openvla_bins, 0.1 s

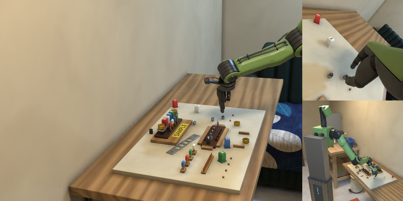R 294 29 1628, 7 92 39, 8 -39 92, 14, tips 15 26 125, 15 67 126, 6 44 74, -10 40 66. Base. Camera 1491, -5 -94 -34

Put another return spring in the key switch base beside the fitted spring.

131 128 129 128 116 124 37 128 128 128 128 128 128 128 128 128 128 128 128 128 128 128
